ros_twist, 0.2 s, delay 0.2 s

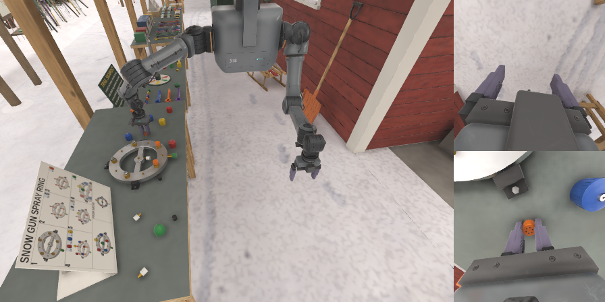R 73 -622 17, 0 0 -100, -13 -99 0, 24. L 542 206 48, 0 0 -100, 0 -100 0, 94. Base. Camera 1157 -175 832, -73 4 -69, 8 100 -3

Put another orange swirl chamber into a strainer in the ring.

right_twist: {linear: {x: 0.081, y: -0.023, z: 0.139}, angular: {x: 0.00, y: 0.00, z: 0.00}}
right_gripper: {position: 0.020}
left_twist: {linear: {x: 0.000, y: 0.000, z: 0.000}, angular: {x: 0.00, y: 0.00, z: 0.00}}
left_gripper: {position: 0.094}
cmd_vel: {linear: {x: 0.000, y: 0.000}, angular: {z: 0.00}}
